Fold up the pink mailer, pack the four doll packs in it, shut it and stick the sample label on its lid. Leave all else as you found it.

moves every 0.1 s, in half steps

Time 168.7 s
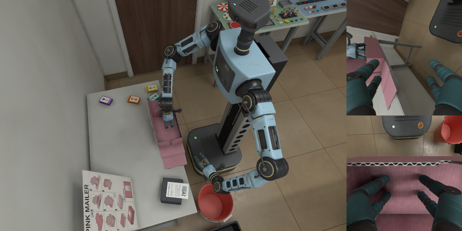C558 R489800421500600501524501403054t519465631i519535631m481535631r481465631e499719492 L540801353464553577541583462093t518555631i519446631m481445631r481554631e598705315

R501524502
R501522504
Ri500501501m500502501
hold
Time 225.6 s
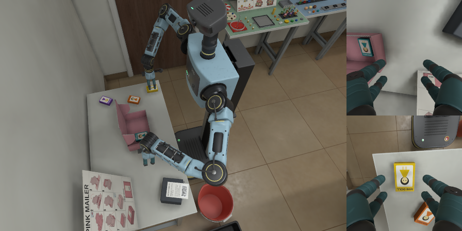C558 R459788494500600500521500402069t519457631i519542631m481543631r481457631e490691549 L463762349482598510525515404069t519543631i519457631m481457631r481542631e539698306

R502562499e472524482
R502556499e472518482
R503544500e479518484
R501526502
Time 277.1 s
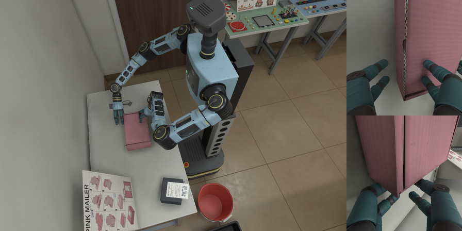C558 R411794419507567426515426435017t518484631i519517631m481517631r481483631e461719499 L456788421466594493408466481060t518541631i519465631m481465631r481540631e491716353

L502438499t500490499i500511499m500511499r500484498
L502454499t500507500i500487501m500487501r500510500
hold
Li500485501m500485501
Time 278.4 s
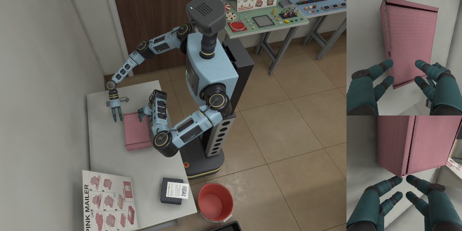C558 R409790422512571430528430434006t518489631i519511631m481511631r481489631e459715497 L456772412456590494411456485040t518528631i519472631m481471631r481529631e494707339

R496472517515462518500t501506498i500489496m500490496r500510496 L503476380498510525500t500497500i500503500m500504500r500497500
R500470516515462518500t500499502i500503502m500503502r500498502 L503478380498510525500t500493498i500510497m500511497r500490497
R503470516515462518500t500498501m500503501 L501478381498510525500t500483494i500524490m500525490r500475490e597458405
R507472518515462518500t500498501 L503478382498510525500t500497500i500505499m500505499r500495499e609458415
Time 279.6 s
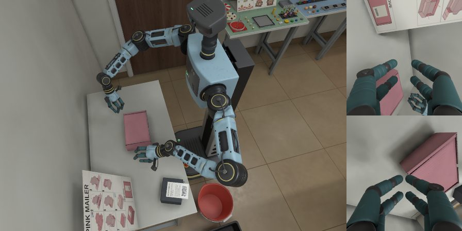C558 R411775431520593469588470464004t519490631i519510631m481510631r481490631e453699499 L454758344418557506443418502025t518521631i519479631m481479631r481520631e555689305

R514472517515462518500 L500478382498508525500
R514474517515462518500 L504482384499506517500
R513474515514464517500 L508482389499504508500
R512480511512472514500 L513488416
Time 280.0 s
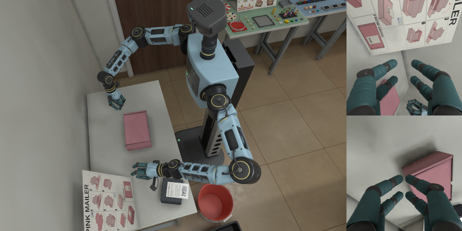C558 R413771434515597481597481482004t519490631i519510631m481510631r481490631e452694501 L454755325412547509453412505025t518521631i519479631m481479631r481520631e565686306

R508486509508482509500 L518494450
R506492508504488505500e500496500 L522498473e530516511
R504492507503492503500e499490498 L523500483e537530516
R505492506503492503500 L523502478497496500500e529522512
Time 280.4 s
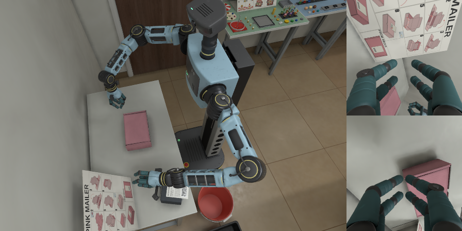C558 R415769436511599488599488493004t519490631i519510631m481510631r481490631e452692501 L457754315412547509453412505025t518521631i519479631m481479631r481520631e571689308

R505492503504492505500 L523502475e507488502
R504494505504492505500 L520502486500500500500e488462492
R504494505504492505500 L517502496
R505492506504490505500 L520502496503504500500
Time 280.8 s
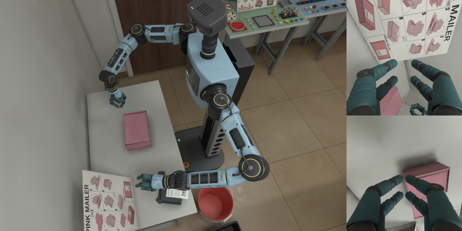C558 R415768436509599491600491498004t518490631i519510631m481510631r481490631e452690501 L461755311412547508453412505025t518521631i519479631m481479631r481520631e572685308

R509486511506480508500 L552512493
R513478515510472512500 L587520492
R521466522510470515500 L611526495
R523458527509476514500 L618530497
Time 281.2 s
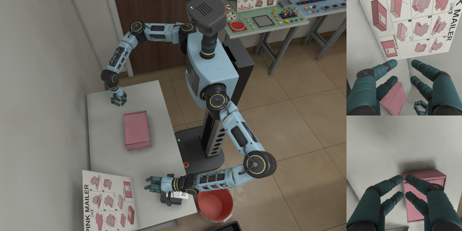C558 R417764438503600497599497512004t519490631i519510631m481510631r481490631e452686504 L474758310412547509453412505025t518521631i519479631m481479631r481520631e578680311

R518466521506484508500 L618532497
L615532497
L614532495e527480519
L614532495e523484518
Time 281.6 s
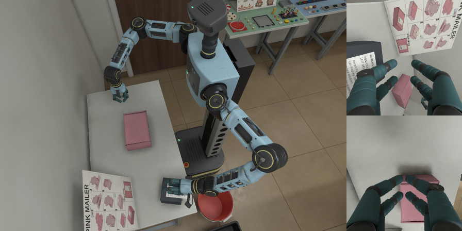C558 R419760441500600500598500519004t519490631i519510631m481510631r481490631e453684506 L492763309412547509453412505025t518521631i519479631m481479631r481520631e584674315

L617532496e517488514
R503498503 L618532497e504488505
L618532497e485492492
L615532497e468496480
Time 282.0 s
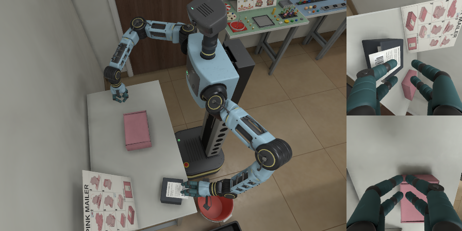C558 R419760441500600500598500519004t519490631i519510631m481510631r481490631e453684506 L514769308412547509453412505025t518521631i519479631m481479631r481520631e585672316

L614532495e455508472
L608530495e450522469
L576520496e462520477
hold
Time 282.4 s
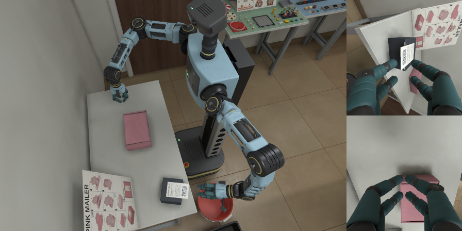C558 R419760441500600500598500519004t519490631i519510631m481510631r481490631e453684506 L535775306412547510453412505025t518521631i519479631m481479631r481520631e578674311

hold
hold
L500500503
hold
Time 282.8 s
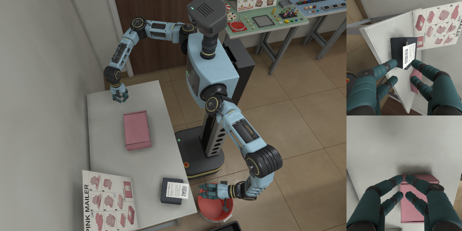C558 R419760441500600500598500519004t519490631i519510631m481510631r481490631e453684506 L536776306412547509453412505025t518521631i519479631m481479631r481520631e577674311

hold
R501500504 L501500504
R500500506
hold
L501498504
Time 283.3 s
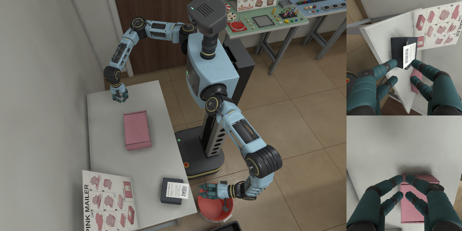C558 R419760441500600500598500519004t519490631i519510631m481510631r481490631e453684507 L536776306412547509453412505025t518521631i519479631m481479631r481520631e577675311

hold
hold
L485514504t500499500i500502500m500501500r500498500
L470528505t500495498i500508498m500507498r500492498e476528487
L457536505t500499500i500502500m500501500r500499500e465536483
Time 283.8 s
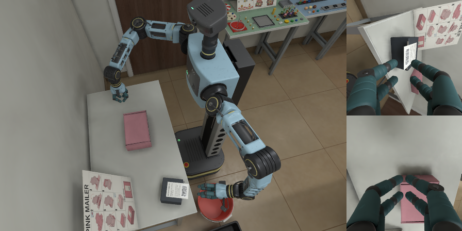C558 R419760441500600500598500519004t518490631i519510631m481510631r481490631e453684507 L534778307412547510453412505022t518519631i519481631m481481631r481518631e575677310

L455538506t500494498i500508497m500508497r500492497e466538484
L452534509t500501501i500498501m500499501r500502501
L450526509
L447516508i500496501
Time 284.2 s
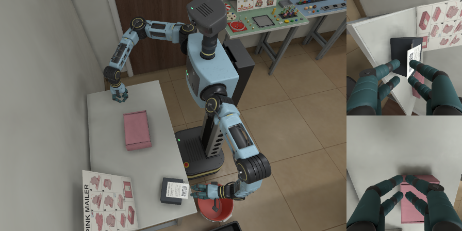C558 R418760441500600500598500519004t519490631i519510631m481510631r481490631e453684507 L525785308412547510453412505018t518518631i519484631m481483630r481516631e570683308

L447508508
L463502505
Lr500501500
hold
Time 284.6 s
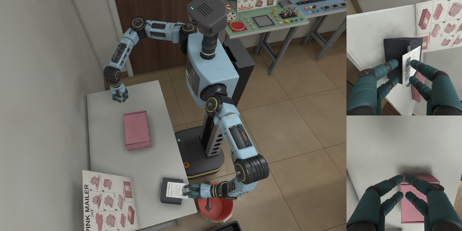C558 R418760441500600500598500519004t519490631i519510631m481510631r481490631e453684507 L517786308412547509453412505021t518519631i519481631m481482631r481518631e569684307

hold
hold
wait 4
Lt500495500i500505500m500505500r500494500
hold
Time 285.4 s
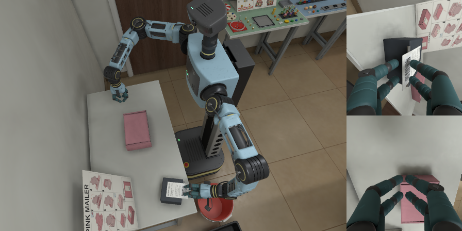C558 R419760441500600500598500519004t519490631i519510631m481510631r481490631e453684507 L517786308412547509453412505017t518516631i519483631m481484631r481516631e569684307

Lt500494500m500505500r500494500
Lt500494500i500505500m500505500r500494500
Lt500495500i500505500m500505500r500494500
Lt500494500m500505500r500494500
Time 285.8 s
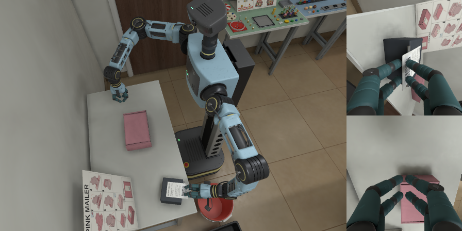C558 R419760441500600500598500519004t519490631i519510631m481510631r481490631e453684507 L517786308412547509453412505005t518510631i519489631m481490631r481510632e569684307

Lt500496500i500505500m500505500r500497500
Lt500500499i500505500m500505500r500500499
Li500505500m500505500
Lt500496499i500501500m500502499r500495499
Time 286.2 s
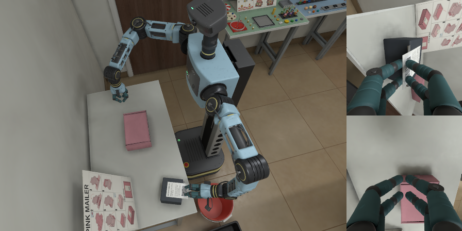C558 R419760441500600500598500519004t519490631i519510631m481510631r481490631e453684507 L517786308412547509453412505001t518510631i519493631m481493632r481510631e569684307

Lt500492498i500504498m500506497r500490497
Lt500491497i500505496m500507496r500488495
Li500507496m500508496r500490496
hold
Lt500494498m500508496
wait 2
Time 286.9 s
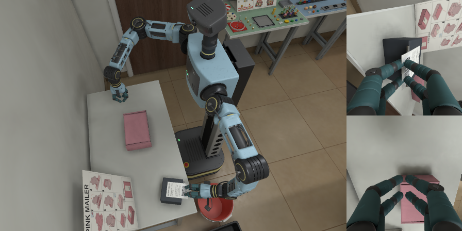C558 R419760441500600500598500519004t519490631i519510631m481510631r481490631e453684507 L517786308412547509454412505000t518507631i519493631m481493631r481507631e569684307

L526484499
L548466498
L567450496
L568440497
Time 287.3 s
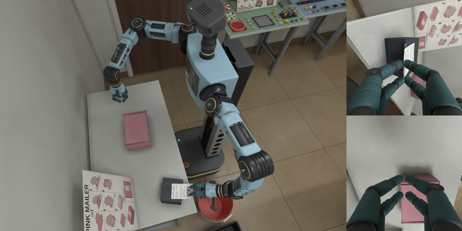C558 R418760441501600500598500519004t519490631i519510631m481510631r481490631e453684507 L523781308412547509453412505000t518506631i519493630m481494630r481506631e572679308

L560438496
L553438497
L547436497
L544438497
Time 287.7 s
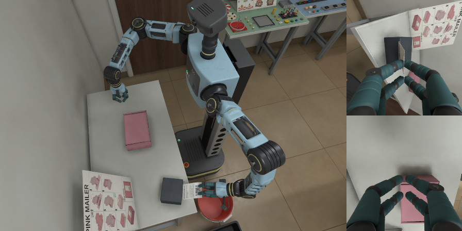C558 R418760441500600500598500519004t519490631i519510631m481510631r481490631e453684507 L534769307413548509453412505000t518506631i519493630m481494631r481506631e577668312

L531456500
hold
hold
hold
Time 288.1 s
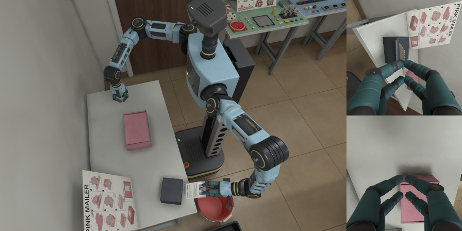C558 R419760441500600500598500519004t519490631i519510631m481510631r481490631e453684507 L537765306412547509453412505000t518506631i519493630m481494631r481506631e578663314

hold
hold
L467498520
L430498538498498501500
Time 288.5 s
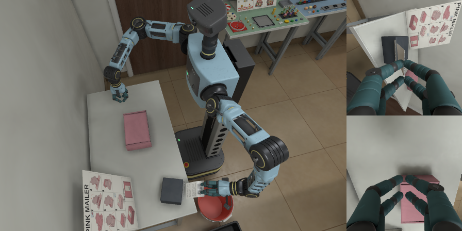C558 R419760441500600500598500519004t519490631i519510631m481510631r481490631e453684507 L534765308412547509453412505000t518506631i519493630m481494631r481506631e578663314

L406496550500496500500e509494508
L402496554500494500500e511500507
L401496553500494500500e511508504
L401496553500494500500
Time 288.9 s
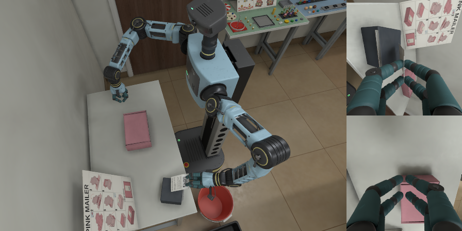C558 R418760441500600500598500519004t519490631i519510631m481510631r481490631e453685507 L515764317412547506453412503000t518506631i519493630m481494631r481506631e579663315

L402496554500494500500
L402496554500492500500
L402496554500492500500
L400496556500492500500
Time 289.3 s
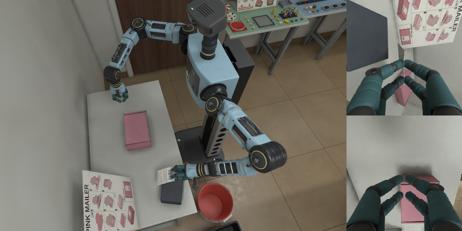C558 R419760441500600500598500519004t519490631i519510631m481510631r481490631e453685507 L499764325412547502453412501000t518506631i519493630m481494631r481506631e579669313

L402496554500494500500
L402496554500494500500
L402496554500492500500
L403496553500492500500t500496499i500508497r500493497
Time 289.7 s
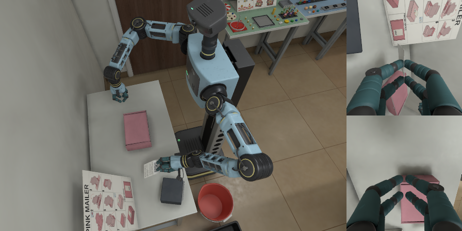C558 R418760441500600500598500519004t519490631i519510631m481510631r481490631e453685507 L478764336412547498453411499000t518506631i519493630m481494631r481506631e571680308

L405498554500492500500
L404498557499492498500
L412498566499492498500
L424498577499492498500
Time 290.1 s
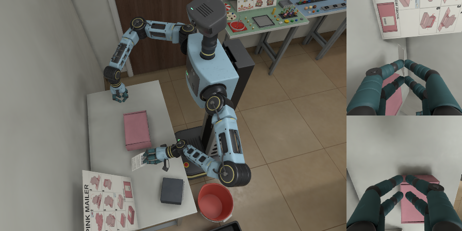C558 R418760441500600500598500519004t519490631i519510631m481510631r481490631e453685507 L461763347412547494453412497000t518506632i519493630m481494631r481506631e556693305

L441498592500492500500e397566511
L459498603500492500500
L472498610500492500500
L482500612500494500500
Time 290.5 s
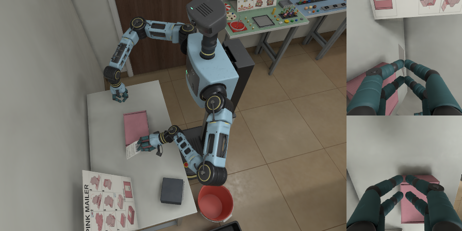C558 R418760441500600500598500519004t519490631i519510631m481510631r481490631e453684507 L453763365412547489453412494000t518506632i519493630m481494631r481506631e538706309

L485498612500494500500
L486498614500494500500
L485498615500492500500e411566581
L485500615500492500500e416560589
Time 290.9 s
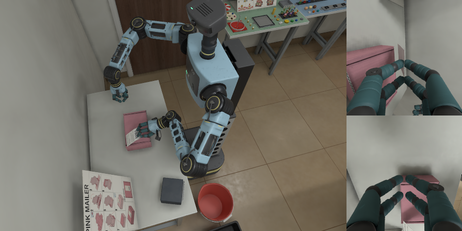C558 R418760441500600500598500519004t519490631i519510631m481510631r481490631e453684507 L451763383413547486453412493000t518506632i519493630m481494631r481506631e522719321

L483498614e424554596
L485500612500496500500e436548598
L488510607
L491518594
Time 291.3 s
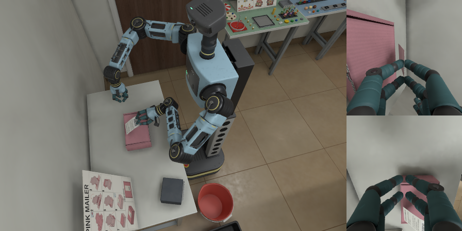C558 R418760441500600500598500519004t519490631i519510631m481510631r481490631e453684507 L447765406414547482454412492000t518506632i519493630m481494631r481506631e509728339

L495516562
hold
hold
hold
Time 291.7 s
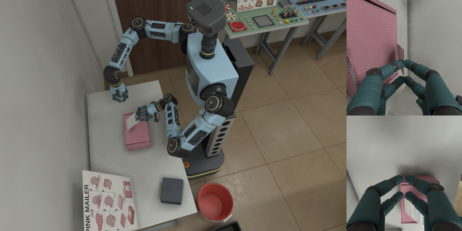C558 R418760442500600500598500519004t519490631i519510631m481510631r481490631e453684507 L447766411414547483454412491000t518506632i519493630m481494631r481506631e507731346

hold
hold
L502500499
L502500496
L502500496
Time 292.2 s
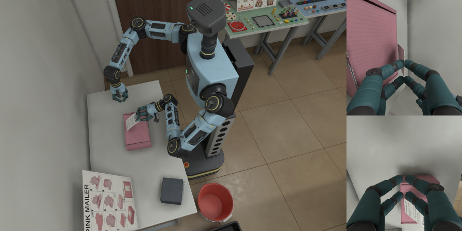C558 R418760442500600500598500519004t519490631i519510631m481510631r481490631e453684507 L447766411414547483454412492000t518506632i519493630m481494631r481506631e507731346

hold
hold
L502506499
R503500495 L502514499
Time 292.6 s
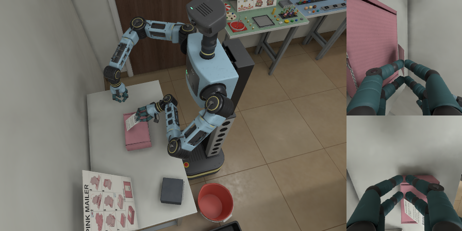C558 R418760441500600500598500519004t519490631i519510631m481510631r481490631e453684507 L446767411413547483454412491000t518506632i519493630m481494631r481506631e507731346

R514508470 L502522499
R525518440 L504524499t500495497i500508496m500507497r500494498
R534524419e486512431 L510526499502500499500
R536526412 L516526500502500496500
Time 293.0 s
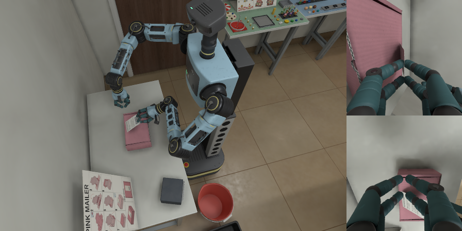C558 R422764431501600500598499519004t519490631i519510631m481510631r481490631e451686500 L447772411414548483453412491000t518506631i519494630m481494631r481506631e508732346

R536526412 L517526501502500493500
R535528415 L518526503502500487500
R532532418 L515528503503500485500
R530542424 L513528502504500481500
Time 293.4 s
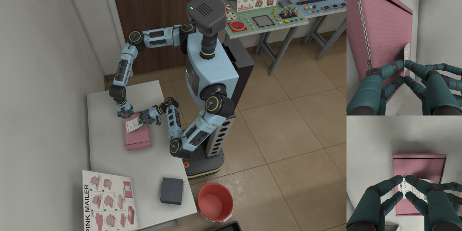C558 R428769415501600500598499519004t519490631i519510631m481510631r481490631e450690486 L450777411418554484447416490000t518506631i519494630m481494631r481506631e510733347

R524558438 L510526502505500475500
R518570456e513538444 L507524502507500471500
R509560477 L507516502505500478500
R505542493 L504506502
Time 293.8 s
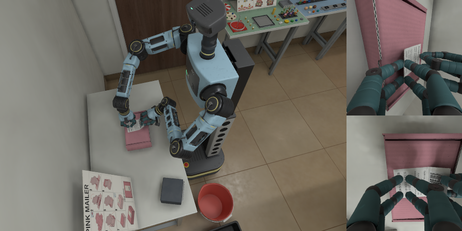C558 R431780408501600500598499519004t519490631i519510631m481510631r481490631e452696475 L451781411426566485435425487000t518506631i519494630m481494631r481506631e510733347

R503528500
R503522503
R501514502
R501508502
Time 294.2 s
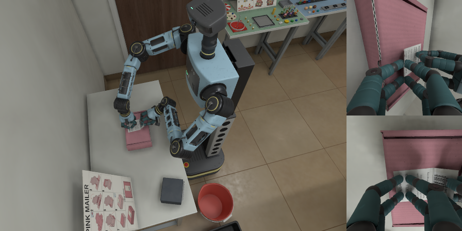C558 R430783408500600500598500519003t519491631i519510631m481510631r481492630e453698474 L451781412427567486434426487000t518506631i519493630m481494631r481507631e510733346

Rr500498501
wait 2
Rt500499501 Lt500498499i500504498m500504498r500497498
Rt500498501r500497502 Lt500501500i500501500m500501500r500501500
Lt500502500i500498500m500498500r500502500
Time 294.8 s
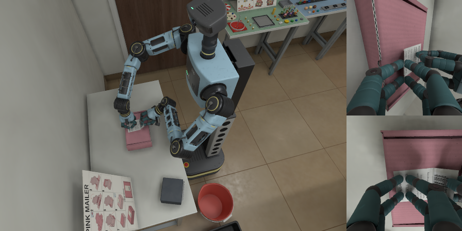C558 R430783408500600500598500519003t519491631i519510631m481510631r481492630e453699474 L451781412427567486434426487000t518507631i519493630m481494631r481507631e510733346

Ri500499500m500500501r500496502 Lt500504500i500495500m500496500r500504500
Lt500508500i500491500m500491500r500509500
Ri500499499 Li500490500r500507500
Rr500495502 Li500491500
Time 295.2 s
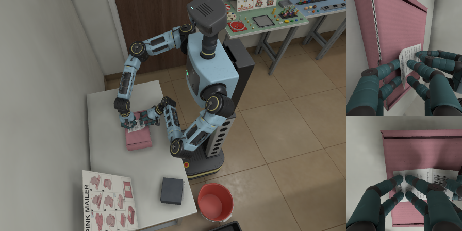C558 R431783408500600500598500519003t519491631i519509631m481510631r481492631e453699474 L451781412427567486434426487012t518513631i519485631m481487631r481514631e510733346

Rt500498501 Li500493500m500498500
Rt500497501m500500499
Ri500501501
Rr500494502 Li500499500
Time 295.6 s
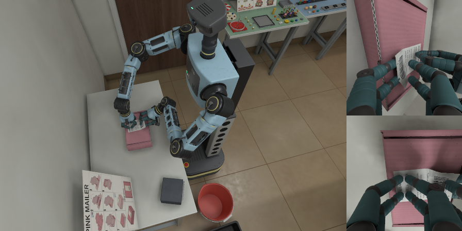C558 R431783408500600500598500519002t519491631i519509630m481510631r481492631e453699474 L451781412427567486435426487019t518515631i519480631m481484631r481516632e510733346

Li500502500
Li500504500
Rm500500501 Li500505500
R501510502r500494502 L506500500
